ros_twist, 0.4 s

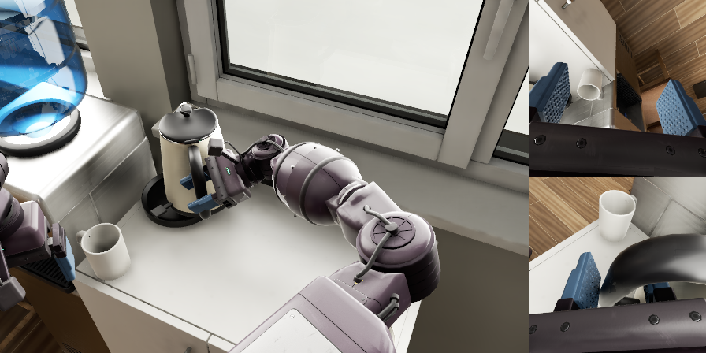R 750 -356 172, 9 93 -35, 94 3 33, 43. L 531 -107 325, 0 0 -100, 0 100 0, 94. Camera 96 -298 833, 69 -22 -69, -32 -95 -2

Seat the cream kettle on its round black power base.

right_twist: {linear: {x: 0.082, y: 0.073, z: -0.029}, angular: {x: -0.02, y: 0.00, z: 0.23}}
right_gripper: {position: 0.038}
left_twist: {linear: {x: 0.000, y: 0.000, z: 0.000}, angular: {x: 0.00, y: 0.00, z: 0.00}}
left_gripper: {position: 0.094}
